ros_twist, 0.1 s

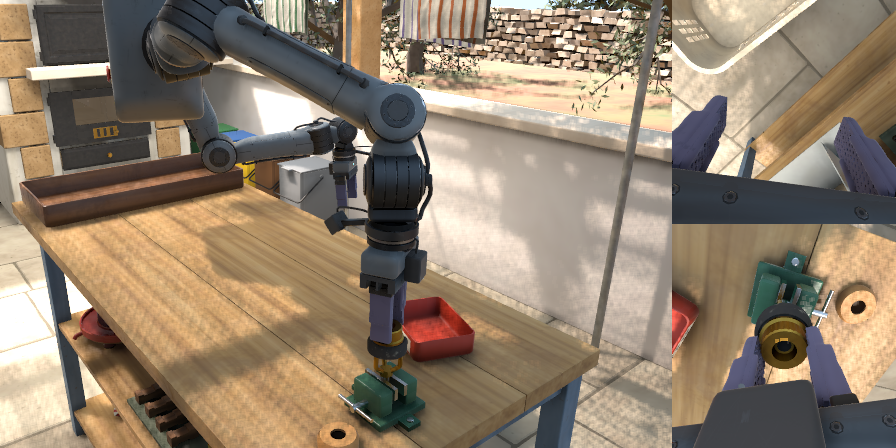R 251 -759 937, 0 0 -100, -67 -74 0, 39. L 526 211 779, 7 -6 -100, -58 -82 1, 94. Camera -47 -1444 1370, 29 89 -36, 95 -31 1

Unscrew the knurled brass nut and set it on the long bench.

right_twist: {linear: {x: -0.002, y: -0.003, z: 0.001}, angular: {x: 0.00, y: 0.00, z: 2.19}}
right_gripper: {position: 0.029}
left_twist: {linear: {x: 0.000, y: 0.000, z: 0.000}, angular: {x: 0.00, y: 0.00, z: 0.00}}
left_gripper: {position: 0.094}
